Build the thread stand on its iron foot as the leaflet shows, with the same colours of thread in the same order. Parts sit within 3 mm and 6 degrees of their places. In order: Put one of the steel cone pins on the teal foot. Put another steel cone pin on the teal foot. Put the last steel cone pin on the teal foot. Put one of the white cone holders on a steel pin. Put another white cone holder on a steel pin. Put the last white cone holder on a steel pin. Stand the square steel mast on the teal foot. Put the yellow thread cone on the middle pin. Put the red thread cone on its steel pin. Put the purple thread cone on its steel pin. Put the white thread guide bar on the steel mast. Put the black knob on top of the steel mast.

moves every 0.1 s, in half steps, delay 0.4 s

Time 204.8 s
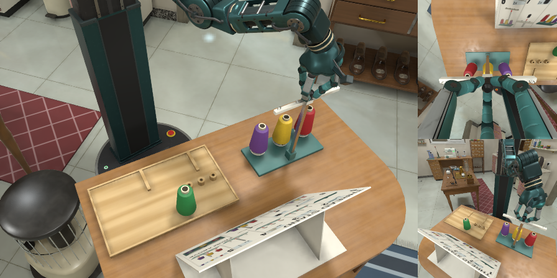C550 R572664424500600502400500508016t500485652i514508652m485509653e505626463

hold
Rm499501500
R500492500
R500472500
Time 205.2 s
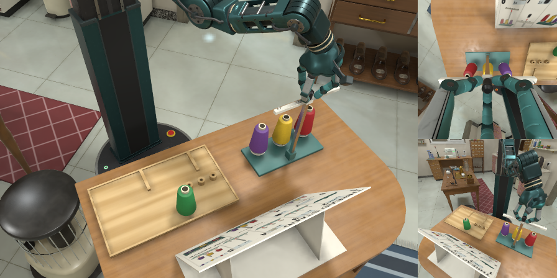C550 R572665424500600502400500508026t500479652i518510652m481511652e505626463

R498448501500498494500t500495500i504502500m496502500
R494428502497496482500t500490500i509505500m491505500
R487422505493496473500t500486500i512507500m488507500
R479428511490496470500
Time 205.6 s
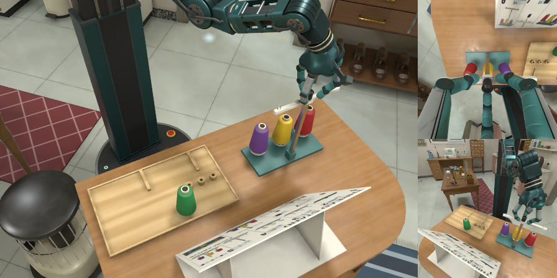C550 R572664424500600502400500508037t500474652i523513652m477513652e505626463

R469440519487498469500
R459456527485500469500
R451474533482502471500
R446492537479504474500
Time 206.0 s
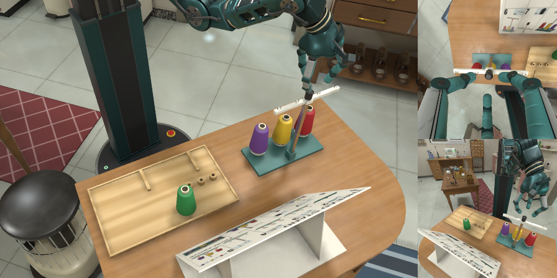C550 R572652424509600500401509506049t500467652i528516652m472516652e503629462

R441502541477504475500
R438502545476506478500
R443496541481506484500
R456490531490504491500
